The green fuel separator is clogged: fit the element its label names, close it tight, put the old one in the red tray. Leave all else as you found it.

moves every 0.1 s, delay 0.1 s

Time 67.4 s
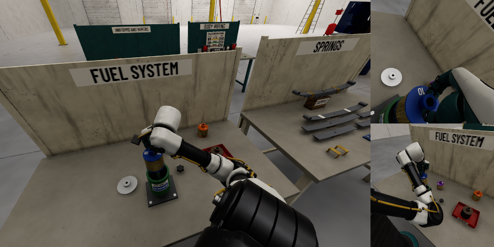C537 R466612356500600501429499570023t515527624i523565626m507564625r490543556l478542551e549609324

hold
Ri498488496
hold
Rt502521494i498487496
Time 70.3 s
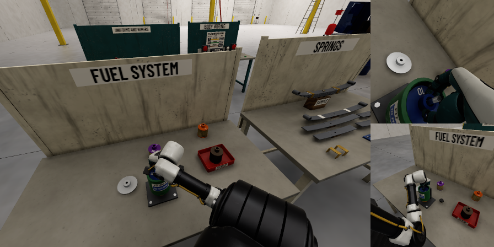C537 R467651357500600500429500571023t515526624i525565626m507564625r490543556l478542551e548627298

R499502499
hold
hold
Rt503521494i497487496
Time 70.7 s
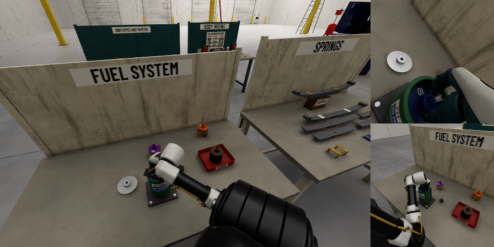C537 R467652357500600500429500571023t515526624i525565626m507564625r490543556l478542551e548628297

hold
hold
Rt502516496i498490497m499494498
Rt501506499i500496499m500498499
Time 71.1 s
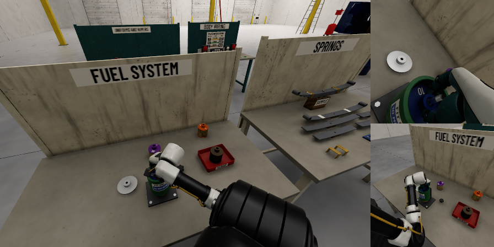C537 R467652357500600500429500571023t515526624i524565626m507564625r490543556l478542551e548627297

Rt500499500i500501500m500501500
Rt500497500i500503500m501503500
Rt500495500i500505500m500505500
Rt500494500i500508500m500508500r500498503l500499504
Rt500498500i500505500m500505500r500499503l500499503
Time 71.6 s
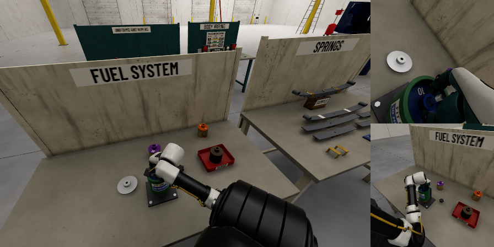C537 R467652357500600500429500571032t515522624i524569626m507568625r490543556l478542551e548627297

Rm499506501r500498506l501498506
Ri500499500r500499503l501499503
R498496500500501500500m499506501l500500503
R498491501500502500500r500500502l500500502
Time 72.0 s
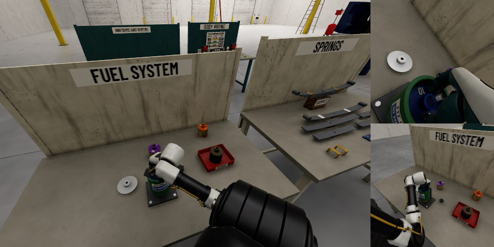C537 R467652357500600500429500571036t515521624i524573626m506570625r490541561l479539556e548628297

R498484501500505500500m500506501
R499477500500507499500r500500502
R499471499500509499500m500499500r500500502l501500501
R497467499500509500500t500495500i500506500m500503500r500500502
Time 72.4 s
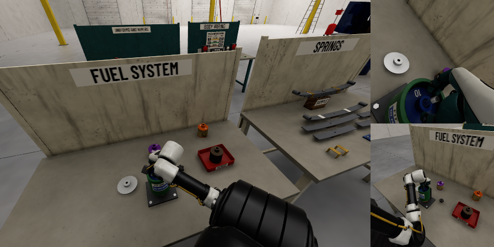C537 R467646357500600500435500576038t515521624i524572626m506576626r490541564l478539558e545628299

R492468500500509500500t500493500i500508500m500505500
R485473502500509500500r500499501
R473483504500508499500
R462494506500507499500
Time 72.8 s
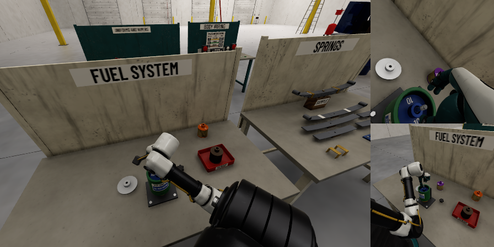C537 R465636358499600500443500582050t515515624i524579626m506580626r490541565l479539559e535630300

R454508507500505500500t500499500
R451521507501505500500
R454533507501504500500
R457540507501504500500
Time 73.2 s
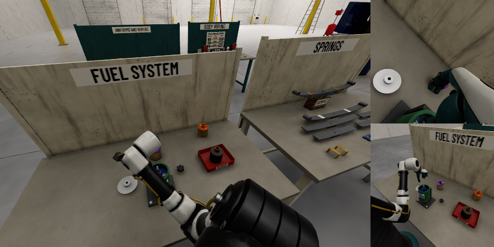C537 R449638361500600500450500587052t515514624i524580626m506580626r490540566l479539559e509632292

R460545507501504500500
R460546507501505500500
R460546506501505500500
R461546506501505501500
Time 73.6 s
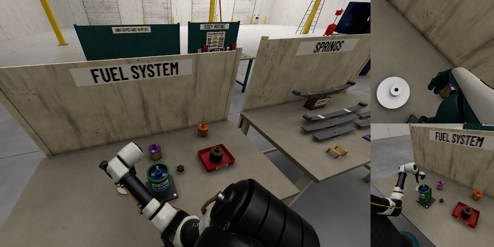C537 R431656364501600499456501590052t515513624i524580626m506580626r490540566l479539559e493629287

R466546506501504501500
R472545505501503501500
R482540503
R490533501501501501500
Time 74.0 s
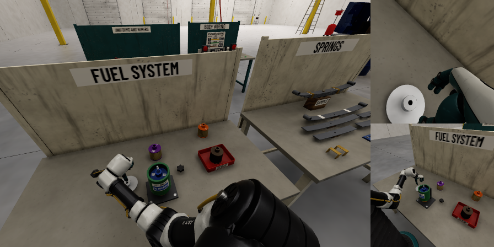C537 R419672366501600500460501592052t515513624i524580626m506580626r490540566l479539559e486626288

R496524500
R500515500
R501506500
hold
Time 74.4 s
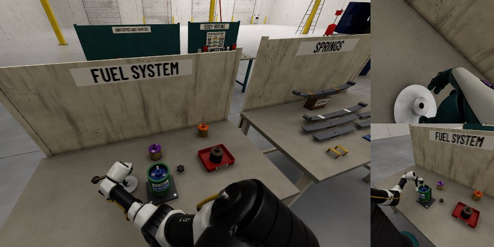C537 R416682367500600500460500592052t515513624i524580626m506580626r490540566l479539559e484624289

hold
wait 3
R502498498
hold
hold
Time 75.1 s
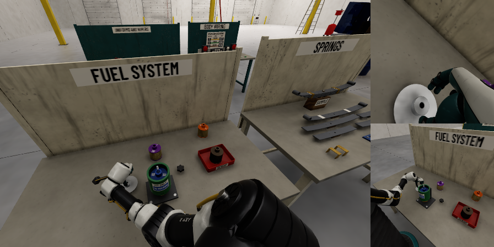C537 R417683367500600500460500592052t515513624i524580626m506580626r490540566l479539559e484624289

hold
R500501499
R500505499
R500510499
R500514499
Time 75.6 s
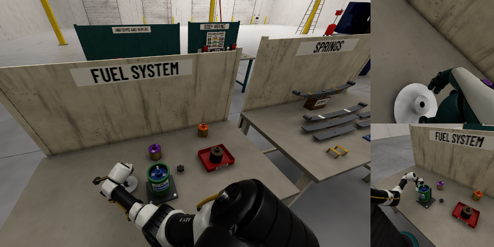C537 R416684367500600500461500592052t515513624i524580626m506580626r490540566l479539559e484624290

R500515499
R500515499
R500512499
R500507499
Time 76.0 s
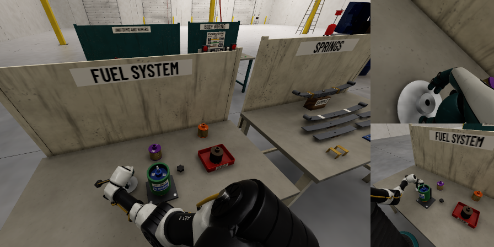C537 R416691367500600500460500592052t515513624i524580626m506580626r490540566l479539559e483623291

R500502499
hold
hold
Rt500506500i500493500m500493500
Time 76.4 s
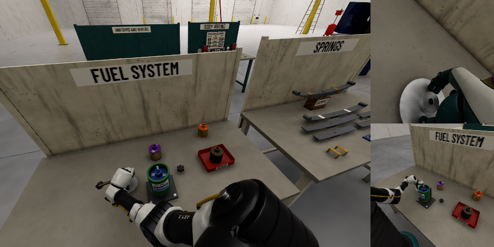C537 R416693367500600500460500592052t515513624i524580626m506580626r490540566l479539559e483622292

Rt500512500i500487500m500487500
Rt500512500i500487500m500487500
Rt500509500m500494499
Rt500504499i499495499m500497499
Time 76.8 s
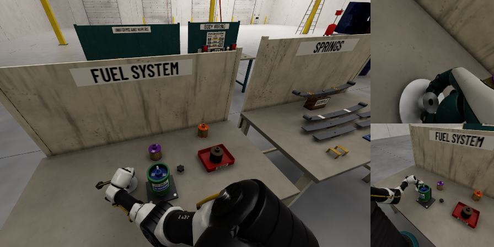C537 R416693367500600500460499592033t515522625i525569627m506570626r490540566l479539559e483622291

Rt501516496i498490497m500492497r500501498l500500499
Rt502526491i498485495m500486494r500500497l500500497
Rt503528491i498485495r500500497
Rt503529491i498484496m499485495r500500497l501500498
Rt503530490i497484495m499485494r500500497l501501498
Rr500500497l501501498
